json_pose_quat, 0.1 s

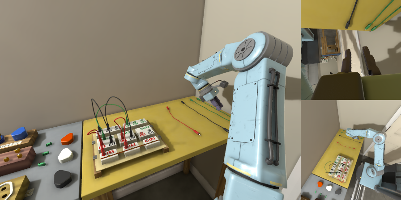R 414 -321 111, -60 -33 -73, 48 -88 0, 27. Camera 0 198 426, 84 -35 -41, -39 -92 -4
{"arm": {"position": [0.414, -0.321, 0.111], "rotation": [0.090, 0.902, 0.231, -0.353], "gripper": 0.027}}

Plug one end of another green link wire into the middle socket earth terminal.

{"arm": {"position": [0.403, -0.355, 0.098], "rotation": [0.070, 0.903, 0.161, -0.393]}}
